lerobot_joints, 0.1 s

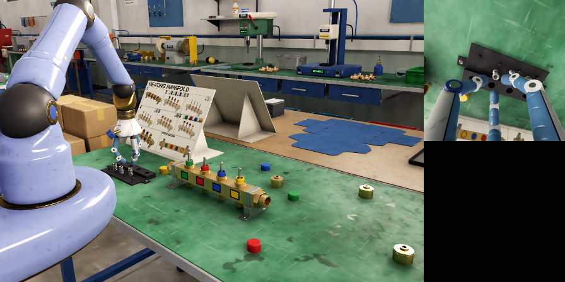R joints -41 50 -7 90 8 40 -50, 476 303 62, 0 0 -100, 18 98 0, 27, tips 0 -21 146, 19 11 146, -19 11 146. Torso joints 589. Base. Camera -203 -758 506, 68 67 -30, 69 -72 -3
{"j1.pos": -41.0, "j2.pos": 50.1, "j3.pos": -7.1, "j4.pos": 90.3, "j5.pos": 8.3, "j6.pos": 40.4, "j7.pos": -49.6, "grip.pos": 19, "thumb_x.pos": 0.0, "thumb_y.pos": -21.4, "thumb_z.pos": 146.2, "index_x.pos": 19.2, "index_y.pos": 11.1, "index_z.pos": 146.3, "middle_x.pos": -18.6, "middle_y.pos": 10.8, "middle_z.pos": 146.3, "t1.pos": 589.3, "forward.pos": 0.0, "left.pos": 0.0, "turn_left.pos": 0.0}

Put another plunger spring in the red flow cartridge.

{"j1.pos": -41.0, "j2.pos": 52.1, "j3.pos": -6.7, "j4.pos": 90.1, "j5.pos": 8.4, "j6.pos": 38.7, "j7.pos": -49.4, "grip.pos": 14, "thumb_x.pos": 0.0, "thumb_y.pos": -17.5, "thumb_z.pos": 146.2, "index_x.pos": 15.3, "index_y.pos": 9.2, "index_z.pos": 146.3, "middle_x.pos": -14.6, "middle_y.pos": 8.8, "middle_z.pos": 146.3, "t1.pos": 589.2, "forward.pos": -0.1, "left.pos": 0.1, "turn_left.pos": 0.0}
